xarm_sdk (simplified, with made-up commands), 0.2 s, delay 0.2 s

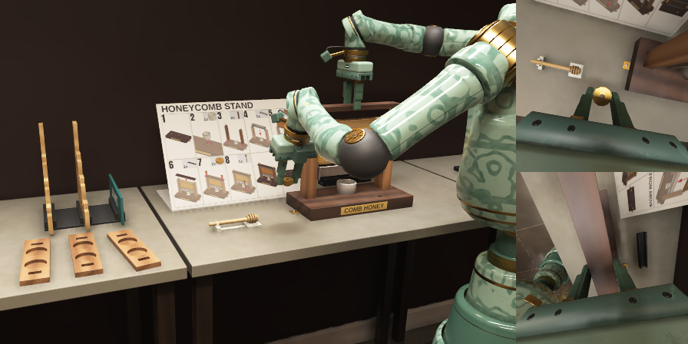R 478 -27 294, 0 0 -100, 87 -50 0, 40. L 506 246 133, 29 -17 -94, -51 -86 0, 31. Base. Camera -179 1292 509, 57 -77 -28, -80 -60 2
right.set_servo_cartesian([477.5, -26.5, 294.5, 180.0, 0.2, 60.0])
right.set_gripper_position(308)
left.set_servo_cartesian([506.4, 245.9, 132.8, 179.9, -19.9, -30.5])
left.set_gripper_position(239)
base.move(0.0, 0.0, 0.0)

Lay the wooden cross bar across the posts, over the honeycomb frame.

right.set_servo_cartesian([477.3, -26.3, 285.8, 180.0, 0.2, 60.0])
right.set_gripper_position(208)
left.set_servo_cartesian([506.2, 245.7, 133.2, 179.9, -19.9, -30.4])
left.set_gripper_position(163)
base.move(0.0, 0.1, 0.0)
